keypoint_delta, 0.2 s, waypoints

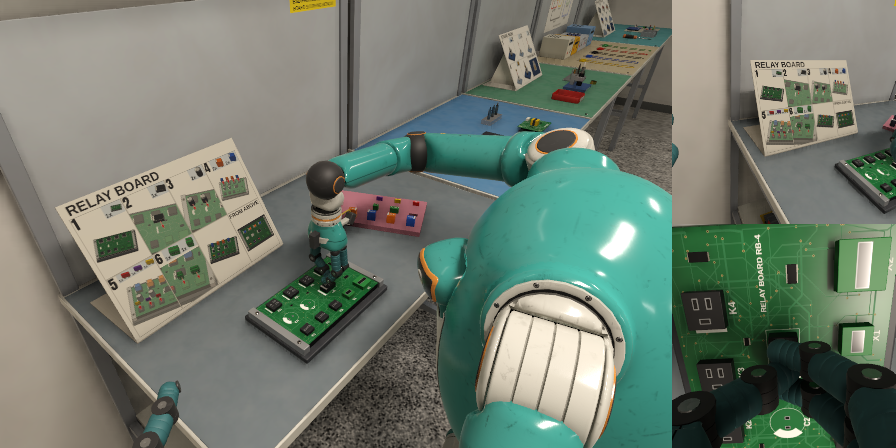R -21 600 709, 1 100 0, 77 0 -64, 0, tips 0 1 142, 12 -1 144, -12 -1 144. L -219 339 202, -37 7 93, 92 -6 38, 126, tips 0 75 145, 12 -74 147, -12 -74 147. Base. Camera 664, 0 55 84, 100 1 0

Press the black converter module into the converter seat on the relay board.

R501477529501500501499500499t500491501i500510501m500510501 L501499500500500500500500500 B500500500
